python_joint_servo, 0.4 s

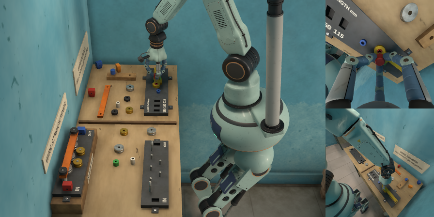R joints 41 13 126 10 34 41, 273 -249 77, 1 0 -100, 1 -100 0, 18, tips 0 -16 146, 15 9 146, -15 8 145. Torso joints 269. Base. Camera 557 1421 1132, -15 -79 -59, -98 18 1
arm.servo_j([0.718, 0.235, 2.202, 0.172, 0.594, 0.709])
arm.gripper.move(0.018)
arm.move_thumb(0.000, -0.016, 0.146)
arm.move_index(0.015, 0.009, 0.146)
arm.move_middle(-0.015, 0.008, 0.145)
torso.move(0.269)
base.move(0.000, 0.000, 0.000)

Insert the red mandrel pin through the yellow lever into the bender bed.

arm.servo_j([0.715, 0.238, 2.206, 0.169, 0.583, 0.714])
arm.gripper.move(0.003)
arm.move_thumb(0.000, -0.002, 0.138)
arm.move_index(-0.004, -0.002, 0.135)
arm.move_middle(0.003, -0.002, 0.134)
